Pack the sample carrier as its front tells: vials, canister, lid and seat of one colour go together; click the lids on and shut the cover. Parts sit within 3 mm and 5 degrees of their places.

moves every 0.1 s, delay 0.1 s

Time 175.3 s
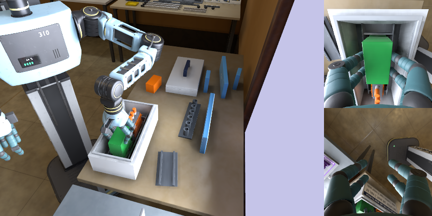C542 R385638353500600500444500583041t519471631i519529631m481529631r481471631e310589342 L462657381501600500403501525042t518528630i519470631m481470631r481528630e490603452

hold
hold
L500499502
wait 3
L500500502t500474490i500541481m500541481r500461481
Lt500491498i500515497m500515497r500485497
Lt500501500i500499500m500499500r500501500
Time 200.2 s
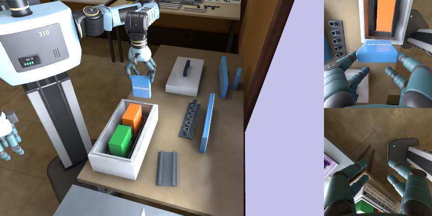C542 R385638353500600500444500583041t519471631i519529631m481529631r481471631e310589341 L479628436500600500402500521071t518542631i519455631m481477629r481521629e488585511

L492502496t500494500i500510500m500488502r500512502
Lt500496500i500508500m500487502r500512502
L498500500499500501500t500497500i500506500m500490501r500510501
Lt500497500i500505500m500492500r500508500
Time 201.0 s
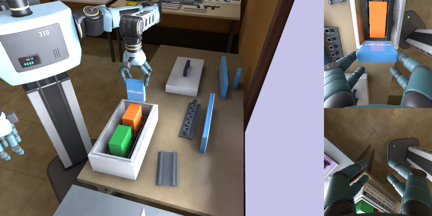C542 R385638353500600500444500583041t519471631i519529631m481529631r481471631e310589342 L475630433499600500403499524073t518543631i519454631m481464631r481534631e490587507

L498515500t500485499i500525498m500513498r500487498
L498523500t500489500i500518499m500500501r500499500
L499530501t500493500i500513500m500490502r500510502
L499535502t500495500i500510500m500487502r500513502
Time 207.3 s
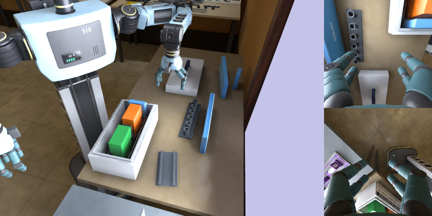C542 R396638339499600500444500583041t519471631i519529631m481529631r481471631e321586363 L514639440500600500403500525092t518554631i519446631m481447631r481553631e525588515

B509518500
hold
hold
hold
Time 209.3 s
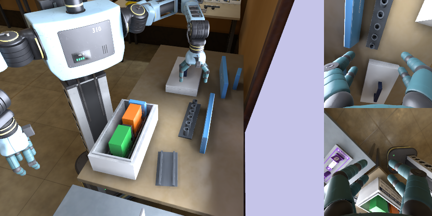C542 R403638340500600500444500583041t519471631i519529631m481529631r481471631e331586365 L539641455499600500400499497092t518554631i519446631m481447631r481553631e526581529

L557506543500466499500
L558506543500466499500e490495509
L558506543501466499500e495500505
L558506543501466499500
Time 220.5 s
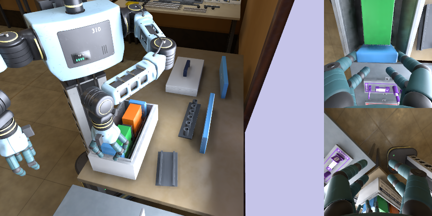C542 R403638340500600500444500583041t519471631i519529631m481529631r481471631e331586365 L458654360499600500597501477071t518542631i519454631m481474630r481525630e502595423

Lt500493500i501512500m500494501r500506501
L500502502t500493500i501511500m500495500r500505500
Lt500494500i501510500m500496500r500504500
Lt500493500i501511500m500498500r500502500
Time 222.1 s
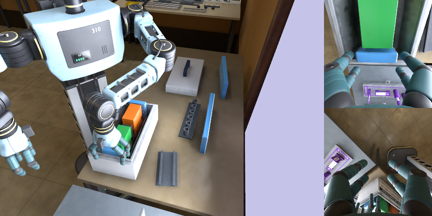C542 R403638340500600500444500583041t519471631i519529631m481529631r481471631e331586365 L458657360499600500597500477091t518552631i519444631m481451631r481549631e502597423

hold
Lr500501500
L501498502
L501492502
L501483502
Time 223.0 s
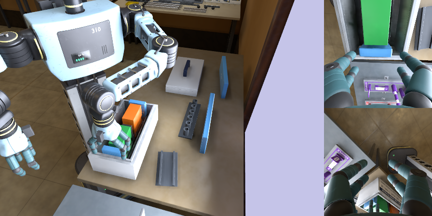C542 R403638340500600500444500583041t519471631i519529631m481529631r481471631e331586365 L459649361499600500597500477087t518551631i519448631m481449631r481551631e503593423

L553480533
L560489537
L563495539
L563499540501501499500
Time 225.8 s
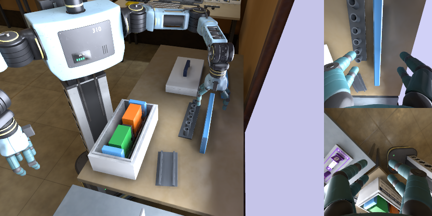C542 R403638340500600500444500583041t519471631i519529631m481529631r481471631e331586365 L553646416500600500597500474087t518551631i519448631m481449631r481551631e542590493

hold
hold
L499504500500501500500t500494500i500506500m500506500r500494500
L499509500t500488500i500512500m500512500r500488500
L499519501t500488500i500512500r500488500
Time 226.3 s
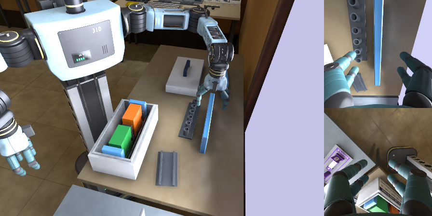C542 R403638340500600500444500583041t519471631i519529631m481529631r481471631e331586365 L552646416500600500597500474085t518550631i519449631m481449631r481551631e542590492

L499527501500501500500t500488500i500512500m500511500r500488500
L499531501t500488500i500512500m500512500r500488500
L499530501t500488500i500512500m500512500r500488500
L500524501t500495500i500511500m500511500r500489500
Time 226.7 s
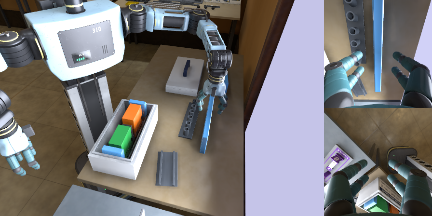C542 R403638340500600500444500583041t519471631i519529631m481529631r481471631e331586365 L552654416500600500596500473056t518535631i519463631m481463631r481537631e542593492

L500518501t500495500i500505500m500505500r500495500
L500510501t500498500e500501498
L499505501t500492499i500510498m500510498r500491498e500499499
Lt500499500i500502500m500502500r500499500e500499499
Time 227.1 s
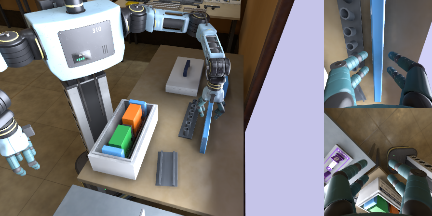C542 R403638340500600500444500583041t519471631i519529631m481529631r481471631e331586365 L552660416500600500596500473040t518528631i519472631m481472631r481528631e541595491

Lt500494499i500510498m500510498r500490498
Lt500502500i500498500m500498500r500502500
hold
Lt500495501i500504501m500504501r500496501
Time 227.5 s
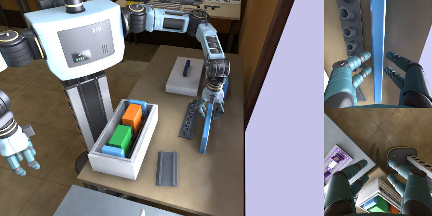C542 R403638340500600500444500583041t519471631i519529631m481529631r481471631e331586365 L552661416500600500596500473028t518523631i519478630m481478630r481522630e541594491

Lt500489501i500510501m500511501r500490501
Lt500488500i500511500
Lt500496499i500505499m500505499r500495499
Lt500486493i500521490m500521490r500479490
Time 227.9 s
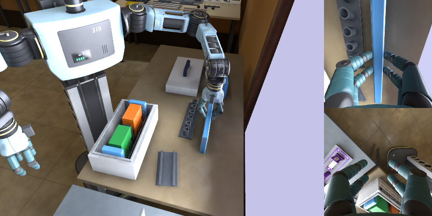C542 R403638340500600500444500583041t519471631i519529631m481529631r481471631e331586365 L552661416500600500596500473019t518517632i519482632m481483632r481518632e541594491

Lt500476486i500536478m500535477r500465478
L500498501t500471483i500541471m500541471r500460472
L500491501r500460472
L499480501m500540471
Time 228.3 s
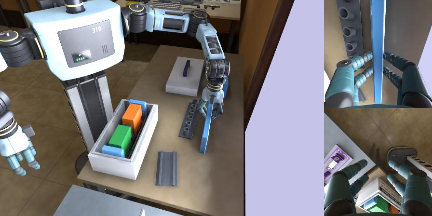C542 R403638340500600500444500583041t519471631i519529631m481529631r481471631e331586365 L552661416500600500596500472015t518515630i519484631m481484631r481516630e541594491

L496463500i500541471
L492447498
L485435496
L477432493
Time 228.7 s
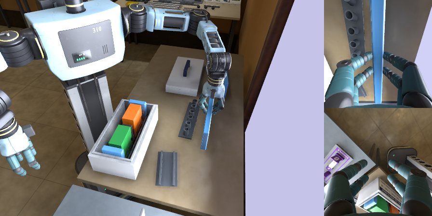C542 R403638340500600500444500583041t519471631i519529631m481529631r481471631e330586365 L552653416500600500596500473015t518515630i519484631m481484631r481516630e542592492

Re501501499 L466437490501499500500e502482486
L456444487e502484481
L446455484e501486476
L439465481e500487469
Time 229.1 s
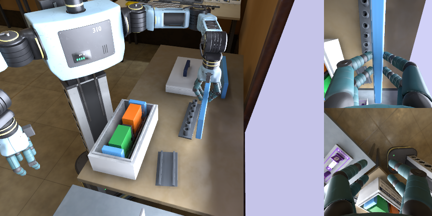C542 R403638340500600500444500583041t519471631i519529631m481529631r481471631e331586365 L543633413500600500596500474015t518515630i519484631m481484631r481516630e542587489

L434476480500499501500
L432484479
L430491479
L430495479
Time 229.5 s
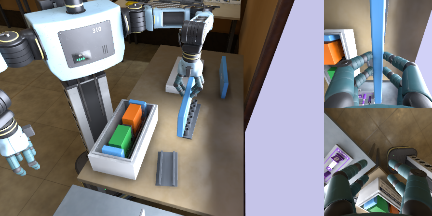C542 R403638340500600500444500583041t519471631i519529631m481529631r481471631e331586365 L523624406500600500597500474015t518515630i519484631m481484631r481516630e542584479

L429498480
L429500480500499501500
L430502480
L433504481t500473485
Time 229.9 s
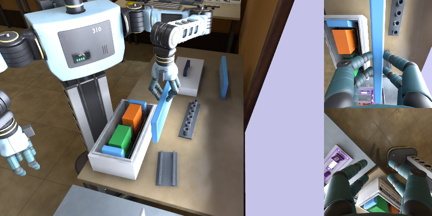C542 R403638340500600500444500583041t519471631i519529631m481529631r481471631e331586365 L501624399500600501597500475015t518515630i519484631m481484631r481516630e539583464

L445506484
L460508489
L477506494
hold
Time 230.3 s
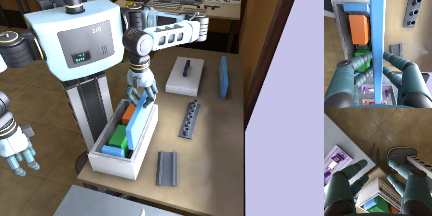C542 R403638339500600500444500583041t519471631i519529631m481529631r481471631e331586365 L483626394500600501597501476015t518515630i519484631m481484631r481516630e533583450

L496500501
hold
hold
hold
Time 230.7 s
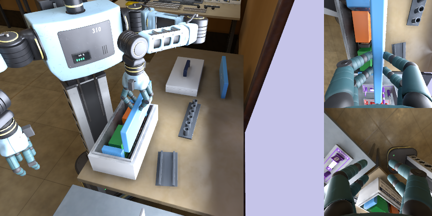C542 R403638340500600500444500583041t519471631i519529631m481529631r481471631e331586365 L480627393499600501597501476015t518515630i519484631m481484631r481516630e532583449

L498500501498500500500
L498503501496500501500
L498509501498500500500
L499513500500500500500
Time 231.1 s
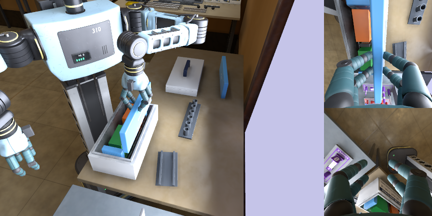C542 R403638340500600500445500583041t519471631i519529631m481529631r481471631e331586365 L480628393499600498597501475015t518515630i519484631m481484631r481516630e532584449

L499514500502500499500
L499512499
L499509499500500500500
L499507499498500501500
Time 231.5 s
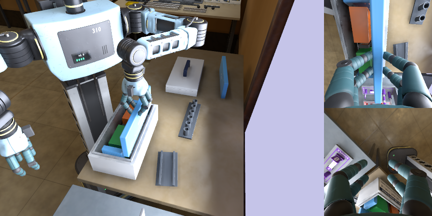C542 R403638339500600500444500583041t519471631i519529631m481529631r481471631e330586365 L479633392499600500597501476015t518515630i519484631m481484631r481516630e532586448

L500507502496500501500
L501510504496500501500
L502516505496500501500
L503522505t500474486i500541470m500541470
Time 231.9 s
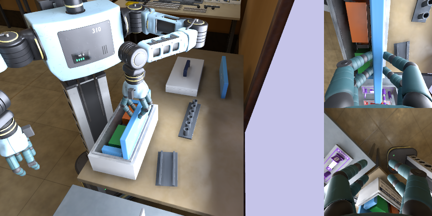C542 R403638340500600500444500583041t519471631i519529631m481529631r481471631e330586365 L479637392498600497597501475015t518515630i519484631m481484631r481516630e532587449

L503525504498500500500
L503527503
L502526501
L501525500m500540472e498507497
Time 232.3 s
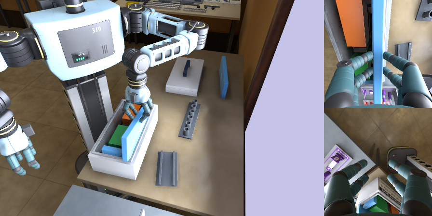C542 R403638340500600500444500583041t519471631i519529631m481529631r481471631e331586365 L480644393497600492597501475015t518516630i519484631m481485630r481515629e534591452

L499526499
L499528499t500472483i500540471m500539473
L499530499
hold
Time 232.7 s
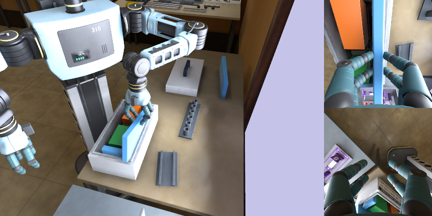C542 R402638341500600500444500583041t519471631i519529631m481529631r481471631e331587365 L480647393498600490597500475015t518516630i519485630m481485629r481516629e534592453

L502500497500500500500
L502500498500500500500
L501500498
hold
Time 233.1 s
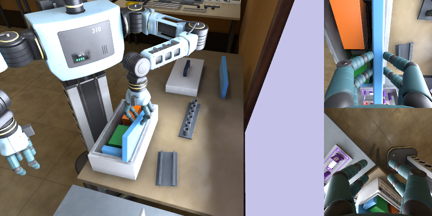C542 R403638340500600500444500583041t519471631i519529631m481529631r481471631e331587365 L480647393497599490597500475015t518516629i519485630m481485629r481516629e534592453

hold
L501496499
L501490499
L501482500
L500474501
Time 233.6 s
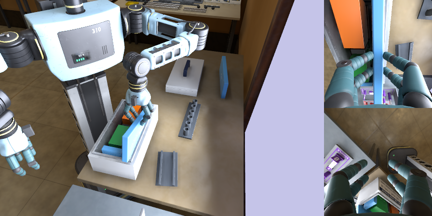C542 R403638340500600500444500583041t519471631i519529631m481529631r481471631e331587365 L480646392497599490597500475015t518516629i519485630m481485629r481516629e534592453

L500469502
L500466502
L500466502
L500467501
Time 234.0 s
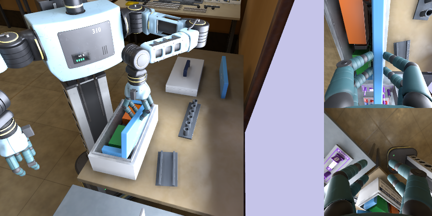C542 R403638340500600500445500583041t519471631i519529631m481529631r481471631e330587365 L480638392498600491597500475015t518516629i519485630m481485629r481516630e534588453

L500471501
L500477501
L500485502
hold
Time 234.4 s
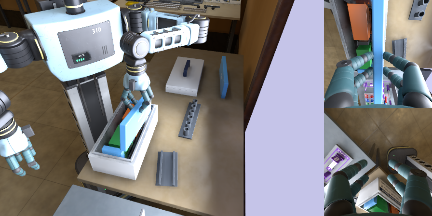C542 R403638339500600500444500583041t519471631i519529631m481529631r481471631e331587365 L480629392498600491597500475015t518516629i519485630m481485629r481516630e534584452

hold
Lt500472485i500539473m500540473
hold
hold
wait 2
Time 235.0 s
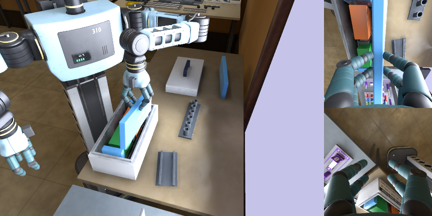C542 R403638340500600500444500583041t519471631i519529631m481529631r481471631e331587365 L480627392498600491597500475015t518516629i519485630m481485630r481516630e534583452

L501498502
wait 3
L499499502503500499500
L498500502506500498500
L498501502509500497500
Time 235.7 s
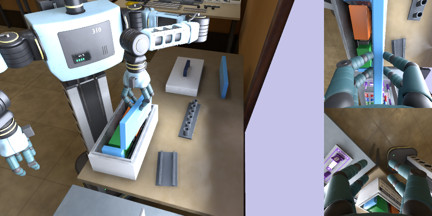C542 R403638340500600500444500583041t519471631i519529631m481529631r481471631e331587365 L481627392498600492597500475015t518516629i519485630m481485630r481516630e534583452

L497501502510500496500
hold
L499499502504500498500
hold
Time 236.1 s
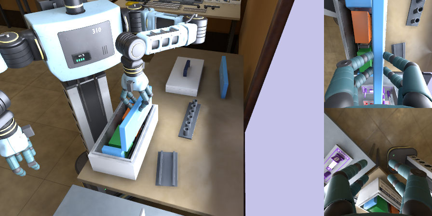C542 R403638339500600500444500583041t519471631i519529631m481529631r481471631e331587365 L480628393502600502597499475015t518516629i519485630m481485630r481516630e531583447

hold
hold
hold
L499503500501500500500
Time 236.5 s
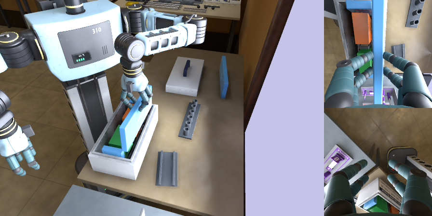C542 R403638340500600500444500583041t519471631i519529631m481529631r481471631e331587365 L480629393502600504597499475015t518516629i519485630m481485630r481516630e531583447

L498508500503500499500
L498513500504500499500
L498515500505500499500m500540471r500460471
L499515500
